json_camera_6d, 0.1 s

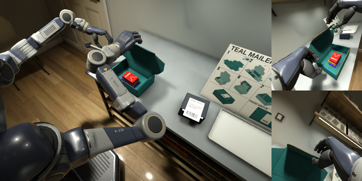R -17 -226 664, 42 -9 90, 47 -83 -30, 26, tips 15 27 124, 21 68 125, 4 67 125, -13 67 122, -27 70 109. L -171 -247 801, 32 78 53, -93 37 2, 27, tips 15 -26 124, 21 -67 126, 4 -68 125, -12 -68 121, -28 -70 109. Base. Camera 1505, -3 -59 -80
{"right": {"position": [-0.017, -0.226, 0.664], "rotation": [-0.777, -0.552, 0.302, 0.470, -0.829, -0.304], "gripper": 0.026, "thumb": [0.015, 0.027, 0.124], "index": [0.021, 0.068, 0.125], "middle": [0.004, 0.067, 0.125], "ring": [-0.013, 0.067, 0.122], "little": [-0.027, 0.070, 0.109]}, "left": {"position": [-0.171, -0.247, 0.801], "rotation": [0.183, 0.499, -0.847, -0.930, 0.368, 0.016], "gripper": 0.027, "thumb": [0.015, -0.026, 0.124], "index": [0.021, -0.067, 0.126], "middle": [0.004, -0.068, 0.125], "ring": [-0.012, -0.068, 0.121], "little": [-0.028, -0.070, 0.109]}, "base": [0.000, 0.000, 0.000]}

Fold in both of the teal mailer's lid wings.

{"right": {"position": [0.021, -0.195, 0.643], "rotation": [-0.783, -0.602, 0.157, 0.584, -0.798, -0.148], "gripper": 0.026, "thumb": [0.015, 0.027, 0.124], "index": [0.021, 0.068, 0.125], "middle": [0.004, 0.067, 0.125], "ring": [-0.013, 0.067, 0.121], "little": [-0.027, 0.070, 0.109]}, "left": {"position": [-0.175, -0.279, 0.785], "rotation": [0.330, 0.360, -0.872, -0.865, 0.486, -0.127], "gripper": 0.027, "thumb": [0.015, -0.026, 0.124], "index": [0.021, -0.068, 0.125], "middle": [0.004, -0.068, 0.125], "ring": [-0.012, -0.068, 0.121], "little": [-0.028, -0.070, 0.109]}, "base": [0.000, 0.000, 0.000]}
